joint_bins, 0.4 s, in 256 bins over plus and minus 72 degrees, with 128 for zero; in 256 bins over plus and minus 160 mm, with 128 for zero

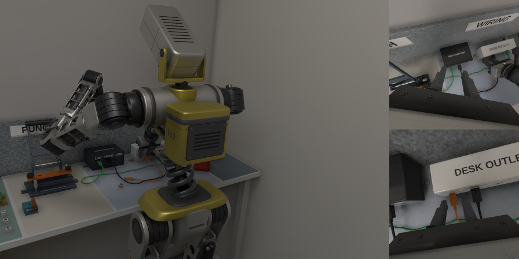R joints 70 30 -101 92 -139 60 -103, 524 -108 50, 48 3 -88, 6 -100 0, 33. L joints 51 25 -34 108 46 -104 21, 511 125 268, 43 -20 -88, -43 -90 0, 37. Torso joints 477. Base. Camera -860 549 707, 78 -54 -32, -54 -84 8

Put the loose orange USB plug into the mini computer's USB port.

134 134 128 149 130 135 126 77 128 128 128 128 128 128 128 87 128 128 128 128
